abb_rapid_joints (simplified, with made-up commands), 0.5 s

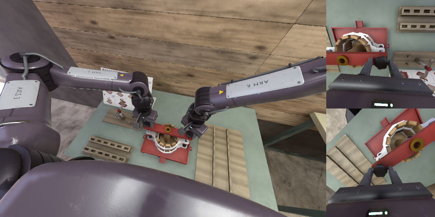R joints 113 10 -134 110 -46 9 -144, 401 -52 224, 0 0 -100, 51 86 0, 46. L joints 90 47 -108 116 -73 -8 153, 398 181 224, 1 0 -100, 8 100 0, 45. Torso joints 862. Base. Camera 127 20 798, 56 15 -82, 26 -97 0
T_ROB_R: MoveAbsJ [113.1,9.8,-134.1,110.1,-45.8,8.7,-144.3], v10, fine, tool0;
T_ROB_R: g_MoveTo 45.8;
T_ROB_L: MoveAbsJ [90.0,47.5,-108.2,115.8,-73.4,-8.4,152.8], v10, fine, tool0;
T_ROB_L: g_MoveTo 45.1;
Set_torso [862.3];
Set_base [0.0,0.0,0.0];

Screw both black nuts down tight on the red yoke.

T_ROB_R: MoveAbsJ [109.3,13.2,-129.9,109.6,-50.7,6.5,-117.7], v40, fine, tool0;
T_ROB_R: g_MoveTo 0.4;
T_ROB_L: MoveAbsJ [92.3,46.9,-111.0,116.0,-71.6,-7.5,123.4], v30, fine, tool0;
T_ROB_L: g_MoveTo 0.0;
Set_torso [863.1];
